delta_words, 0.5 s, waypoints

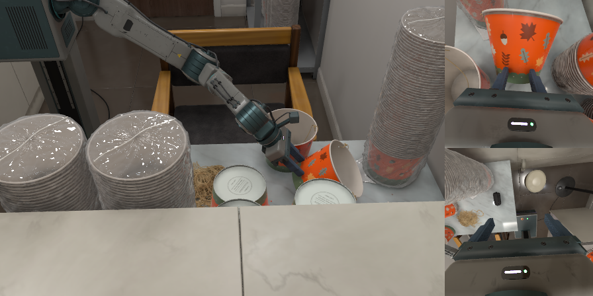R -611 505 658, 0 100 0, -100 0 -1, 110. L 193 895 846, 65 76 -10, -16 0 -99, 44. Camera 1028, -2 70 72, 100 2 0

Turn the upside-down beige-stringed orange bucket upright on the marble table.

R right 10 down 3 near 5 tipaway 0 L left 5 down 60 away 1 tipnear 1 tipright 5 close 1
